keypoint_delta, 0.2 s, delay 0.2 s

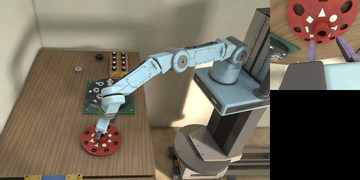R -85 814 696, -24 97 5, -18 1 -98, 53. Camera 880, 5 65 76, 100 -7 0

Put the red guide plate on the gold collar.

R504513503500501500499501500
